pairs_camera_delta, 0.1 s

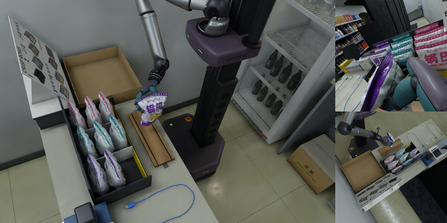R -77 -16 1147, 25 95 -17, -92 17 -36, 68, tips 15 0 124, 20 83 126, 4 81 125, -13 78 122, -27 78 109. Base. Camera 1896, 8 -63 -77

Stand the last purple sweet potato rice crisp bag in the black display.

position x=-9 y=+33 z=+21 rotation rx=-4.1 ry=-4.7 rz=+4.1 grip=-14 thumb thumb_x=+0 thumb_y=+4 thumb_z=+1 index index_x=+0 index_y=-2 index_z=+0 middle middle_x=+0 middle_y=-2 middle_z=+0 ring ring_x=+1 ring_y=-2 ring_z=-1 little little_x=+0 little_y=+0 little_z=+0 | base forward=+0 left=+0 turn_left=+0.0
